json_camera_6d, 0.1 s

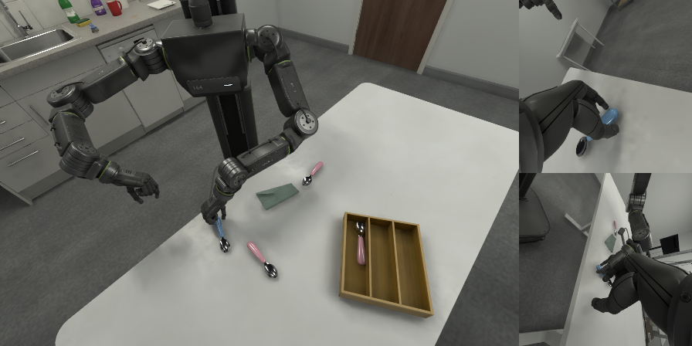R -336 76 727, 20 84 50, 94 -32 15, 21, tips 13 16 104, 13 62 105, 6 37 62, -8 34 56, -18 33 50. L -144 155 804, 15 75 64, 94 -32 15, 19, tips 12 -17 105, 13 -62 106, 5 -37 62, -8 -34 55, -18 -33 49. Camera 714, -10 -64 -76
{"right": {"position": [-0.336, 0.076, 0.727], "rotation": [-0.280, -0.441, 0.853, 0.938, -0.315, 0.145], "gripper": 0.021, "thumb": [0.013, 0.016, 0.104], "index": [0.013, 0.062, 0.105], "middle": [0.006, 0.037, 0.062], "ring": [-0.008, 0.034, 0.056], "little": [-0.018, 0.033, 0.050]}, "left": {"position": [-0.144, 0.155, 0.804], "rotation": [-0.318, -0.575, 0.753, 0.935, -0.320, 0.151], "gripper": 0.019, "thumb": [0.012, -0.017, 0.105], "index": [0.013, -0.062, 0.106], "middle": [0.005, -0.037, 0.062], "ring": [-0.008, -0.034, 0.055], "little": [-0.018, -0.033, 0.049]}}

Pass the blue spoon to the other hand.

{"right": {"position": [-0.336, 0.076, 0.727], "rotation": [-0.280, -0.441, 0.853, 0.938, -0.315, 0.146], "gripper": 0.021, "thumb": [0.013, 0.016, 0.104], "index": [0.013, 0.063, 0.105], "middle": [0.006, 0.037, 0.063], "ring": [-0.009, 0.034, 0.056], "little": [-0.018, 0.033, 0.050]}, "left": {"position": [-0.147, 0.134, 0.778], "rotation": [-0.318, -0.575, 0.754, 0.935, -0.320, 0.151], "gripper": 0.019, "thumb": [0.012, -0.017, 0.105], "index": [0.013, -0.061, 0.106], "middle": [0.005, -0.037, 0.063], "ring": [-0.008, -0.034, 0.055], "little": [-0.018, -0.033, 0.050]}}
